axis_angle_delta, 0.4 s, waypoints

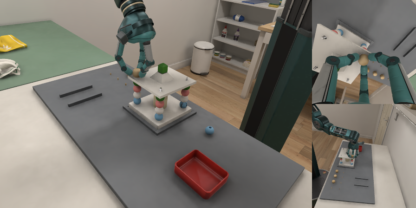R 477 252 155, 0 -1 -100, 69 -73 1, 26, tips 0 -22 152, 18 10 152, -18 11 152. Base. Camera 425 835 429, -1 -83 -56, -100 -2 5

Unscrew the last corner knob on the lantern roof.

position: -0.1 0.0 -0.1; rotation: 0.00 -0.01 -1.00 52.8; gripper: 3.6; thumb: 0.0 -0.4 0.0; index: 0.5 0.3 0.1; middle: -0.4 0.3 0.1
base: 0.0 0.0 0.0
